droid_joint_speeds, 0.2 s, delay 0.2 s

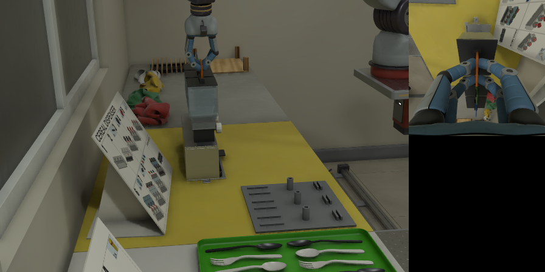R joints -19 47 65 -10 70 21, 888 193 344, 3 -17 -99, 100 4 2, 0, tips 19 -6 146, 18 8 146, -18 6 146, -18 -7 146. Torso joints 517. Base. Camera 976 1718 649, -5 -94 -33, -100 7 -4

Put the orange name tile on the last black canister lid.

[0.11, -0.06, 0.11, 0.28, -0.17, -0.19, 1.00, 0.000, 0.000, 0.000, 0.000, 0.000, 0.000, 0.000, 0.000, 0.000, 0.000, 0.000, 0.000, 0.000, 0.000, 0.000, 0.00]
